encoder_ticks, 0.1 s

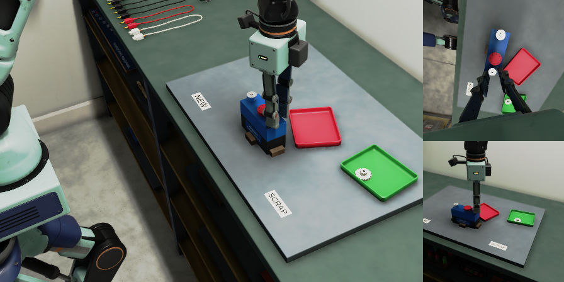R joints 16 28 -1 96 1 56 46, 519 -150 115, 1 0 -100, 90 44 1, 26. Torso joints 283. Base. Camera 78 -808 761, 31 68 -67, 88 -47 -7
2231,2367,2034,3136,2058,2685,2577,26,283,0,0,2048

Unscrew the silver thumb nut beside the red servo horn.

2176,2364,1959,3144,2097,2682,2862,26,283,0,0,2048
